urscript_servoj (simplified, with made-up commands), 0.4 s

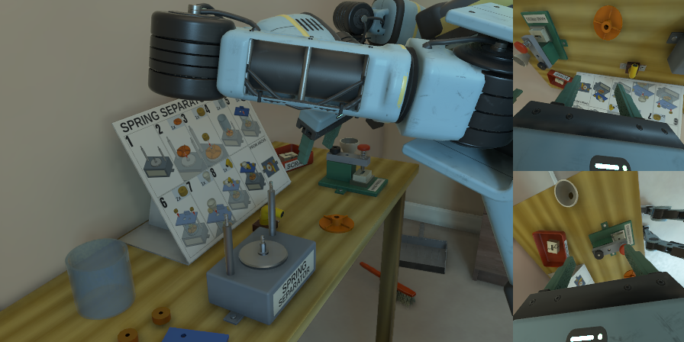R joints 111 30 -78 98 -92 99 149, 508 -119 176, 0 2 -100, -99 -15 -1, 90. L joints 129 45 -104 141 -115 74 -78, 404 126 166, 43 -17 -89, 4 98 -17, 62. Torso joints 417. Base. Camera -155 798 493, 68 -62 -39, -69 -72 -4
right: servoj([1.9360, 0.5161, -1.3630, 1.7059, -1.6141, 1.7273, 2.5975])
right: rq_move(47)
left: servoj([2.2499, 0.7807, -1.8097, 2.4650, -2.0031, 1.2837, -1.3674])
left: rq_move(111)
set_torso([0.417])
set_base([0.000, 0.000, 0.0000])

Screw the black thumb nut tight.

right: servoj([1.9615, 0.5772, -1.3361, 1.7286, -1.5788, 1.7640, 2.5636])
set_base([0.000, 0.000, 0.0003])
